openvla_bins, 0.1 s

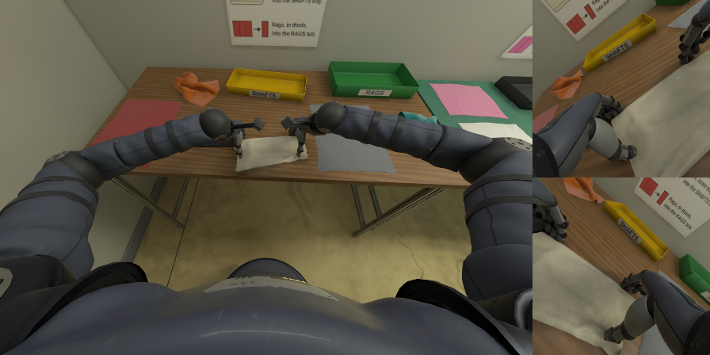R 106 -127 647, -9 54 84, -17 -84 52, 85, tips 15 -3 124, 21 97 126, 4 97 125, -13 97 122, -27 96 106. L -91 -116 643, 8 52 85, 0 85 -52, 69, tips 15 -5 125, 21 -90 126, 4 -89 125, -12 -90 122, -27 -88 110. Base. Head 3 58. Camera 1353, 0 -53 -85

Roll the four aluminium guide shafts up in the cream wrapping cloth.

128 129 129 128 128 128 226 128 128 128 128 128 128 128 128 128 128 128 128 128 128 128 128 129 129 128 128 128 169 128 123 128 128 131 128 128 130 129 128 133 128 128 132 129 128 128 128 128 128
